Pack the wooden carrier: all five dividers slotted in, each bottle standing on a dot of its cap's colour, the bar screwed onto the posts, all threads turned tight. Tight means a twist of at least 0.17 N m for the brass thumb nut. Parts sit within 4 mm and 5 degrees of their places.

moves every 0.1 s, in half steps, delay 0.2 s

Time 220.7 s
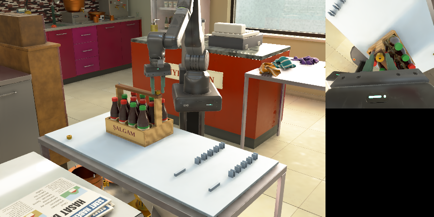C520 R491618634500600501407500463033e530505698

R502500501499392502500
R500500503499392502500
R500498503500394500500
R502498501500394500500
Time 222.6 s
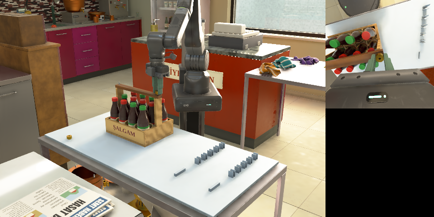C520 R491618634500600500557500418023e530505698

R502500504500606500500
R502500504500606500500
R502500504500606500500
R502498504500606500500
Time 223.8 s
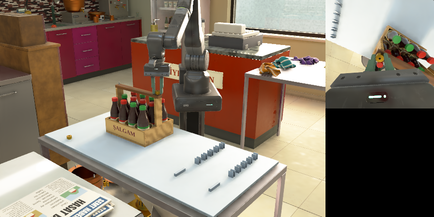C520 R491619634500600500403500523023e530505698

R502498504501606498500
R502498504501606498500
R503498502500606500500
R503498502500606500500
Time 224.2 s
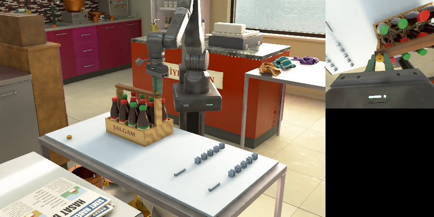C520 R491619634500600500450500587023e530505698

R503498502501606498500
R503498502500606500500
R503498502500606500500
R503498502500606500500
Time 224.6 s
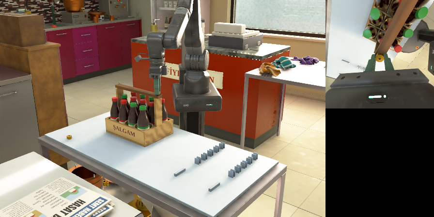C520 R491619634500600500528500596023e530505698

R503498502500606500500
R503498502500606500500
R503498502500606500500
R503498502500600500510
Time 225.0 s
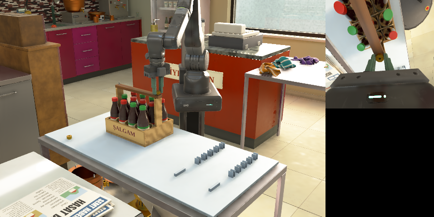C520 R491619634500600500588500547023e530505699

R503498502500566500500
R503498502500522500500
R503498502500464500500
R503498502500416500500
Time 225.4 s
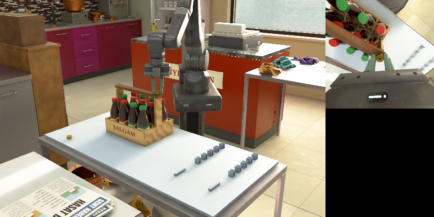C520 R491619634500600500599500489023e530505699

R502498501498396499500
R502498501498392499500
R500498503500392500500
R500498503500392500500
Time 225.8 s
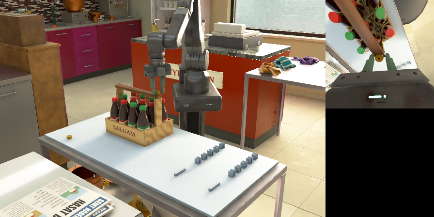C520 R492619634501600499588500548033e530505699

R502500501500394500500
R502500501500394500500
R502498501500392500500
R500498503500392500500
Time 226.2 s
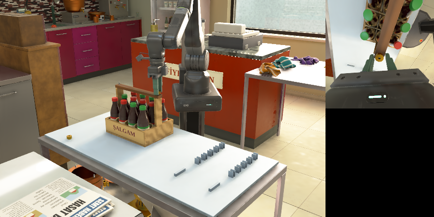C520 R492619634501600500525500597033e530505698

R500500503500392500500
R500500503500394500500
R502498501500394500500
R502498501500392500500
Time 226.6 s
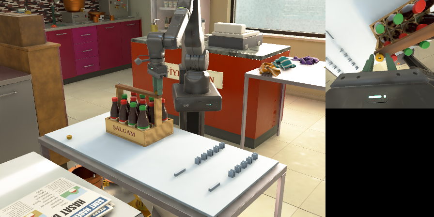C520 R491619634501600501446500584033e530505698

R502498501500392500500
R500500503498392499500
R500500503498394499500
R500498503500394500500
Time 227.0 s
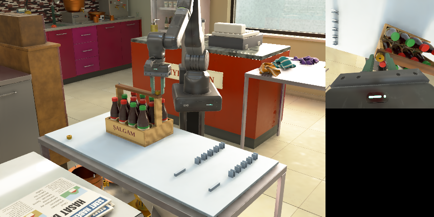C520 R492619634500600501402500519033e530505698

R502498501499392502500
R502498501499392502500
R502498501500392500500
R502500501500394500500
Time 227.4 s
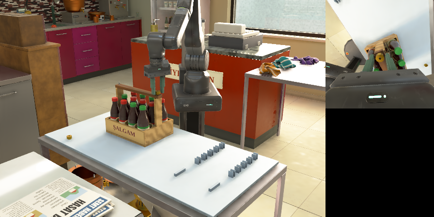C520 R491619634500600500419500442033e530505698

R500500503500394500500
R500498503500392500500
R502498501500392500500
R502500501500394500500
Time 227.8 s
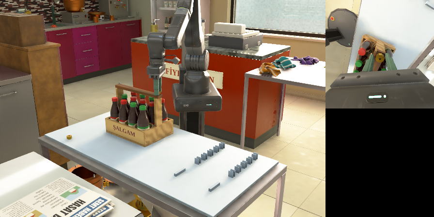C520 R491619634500600500486500401033e530505698

R502500501500394500500
R500498503500398500485
R500498503498432499500
R500498503498472499500
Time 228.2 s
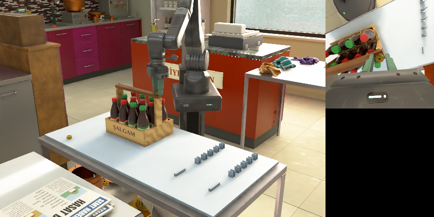C520 R491619634500600500562500422033e530505698

R502498501499492502500
hold
hold
R502498501500500500494
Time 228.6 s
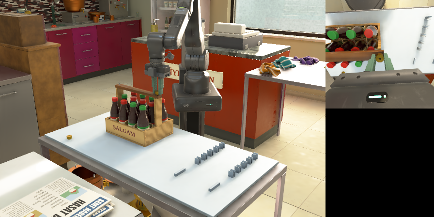C520 R491619634500600500578500438023e530505698

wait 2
R502498501500546500500
R502498501500590500500
R502498501500606500500
R502498501500608500500
R500498503500608500500
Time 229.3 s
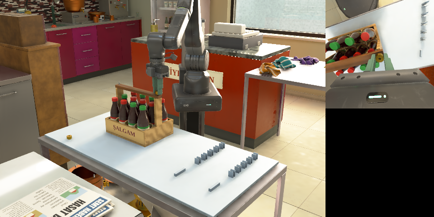C520 R491619634500600500553500415023e530505698

R500498503500606500500
R500498503500606500500
R502498504500608500500
R502498504500608500500
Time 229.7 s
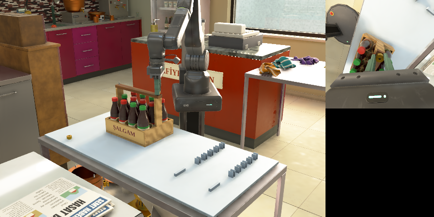C520 R491619634500600500475500403023e530505698

R502498504500608500500
R502498504500608500500
R502498504500608500500
R502498504500608500500
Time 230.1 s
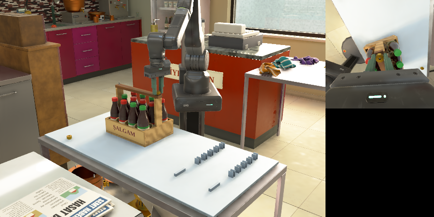C520 R491619634500600500412500452023e530505698

R502498504500608500500
R502498504500606500500
R502498504500606500500
R503498502500608500500
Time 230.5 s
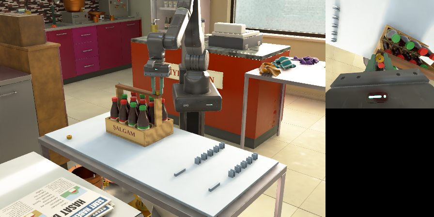C520 R491619634500600500405500531023e530505698

R503498502500608500500
R503498502500608500500
R503498502500608500500
R503498502500608500500
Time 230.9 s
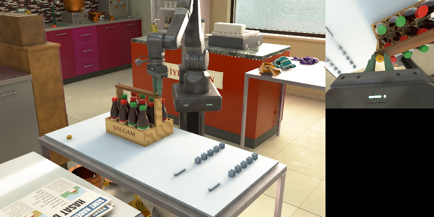C520 R491619634500600500457500590023e530505698

R503498502500606500500
R503498502500606500500
R503498502500608500500
R503498502500608500500
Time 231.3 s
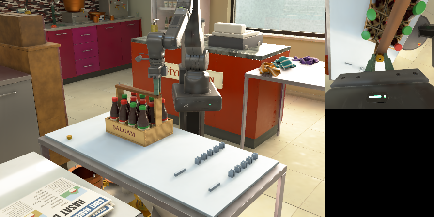C520 R491619634500600500536500593023e530505698

R503498502500608500500
R503498502500608500500
R503498502500600500510
R502498501500566500500
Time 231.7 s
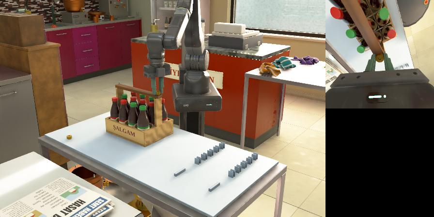C520 R491619634500600500593500537023e530505698

R502498501500522500500
R502498501500466500500
R502498501500420500500
R502498501500402500500
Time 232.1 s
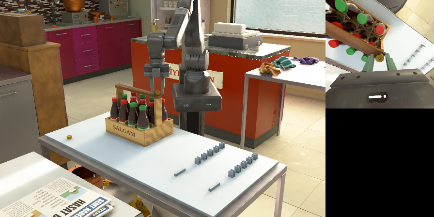C520 R491619634500600500599500489033e530505698

R502498504500398500500
R502498504500398500500
R502498501498398499500
R502498501498398499500
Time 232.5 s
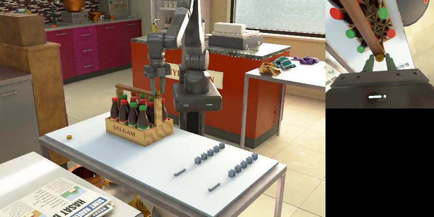C520 R492619634500600500585500553033e530505698

R500500503500398500500
R500500503500398500500
R502498501500398500500
R502498501500398500500
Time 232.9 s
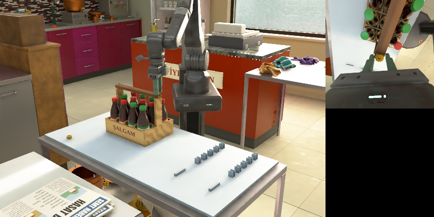C520 R492619634501600500523500597033e530505698

R502498501500398500500
R500498503500398500500
R500498503500398500500
R500500503500398500500
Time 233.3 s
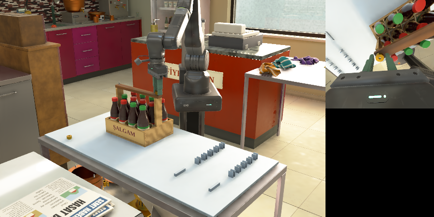C520 R492619634501600501448500586033e530505698

R502500501498398499500
R502498501498398499500
R500498503499398502500
R500498503499398502500
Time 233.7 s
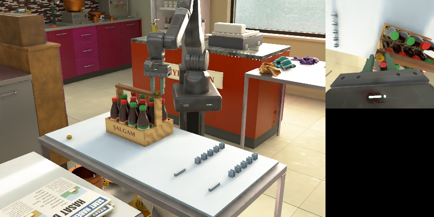C520 R491619634501600501403500525033e530505698

R502498501500398500500
R502498501500398500500
R502500501500398500500
R500500503500398500500
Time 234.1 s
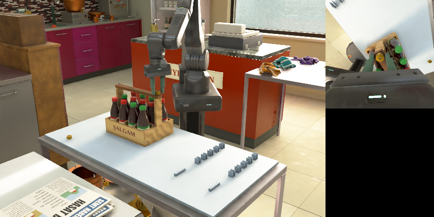C520 R491619634500600500413500450033e530505698

R500498503500398500500
R502498501500398500500
R502498501499404502485
R502500501499438502500
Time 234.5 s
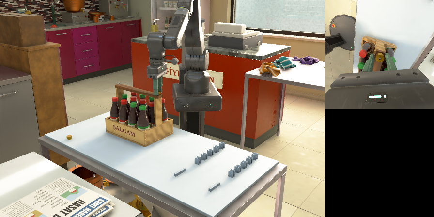C520 R491619634500600500473500404033e530505698

R500498503500472500500
hold
R500498503
hold
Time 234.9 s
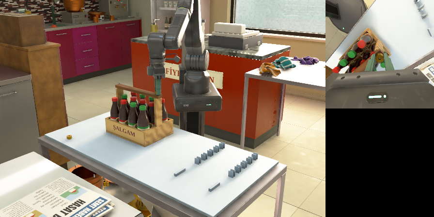C520 R491619634499600500522500402023e530505698

R500498503500500500494
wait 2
R500498503500544500500
R500498503500590500500
R500498503500606500500
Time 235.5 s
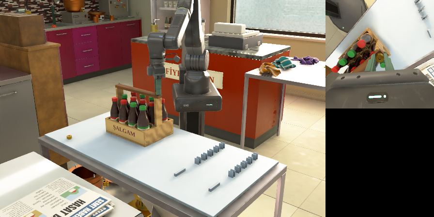C520 R491619634499600500518500402023e530505698

R500498503500606500500
R500498503500606500500
R500498503500606500500
R500498503500606500500
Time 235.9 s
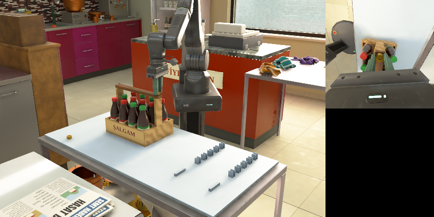C520 R491619634499600500443500418023e530505698

R500498503500606500500
R502498504500606500500
R502498504500606500500
R502498504500606500500
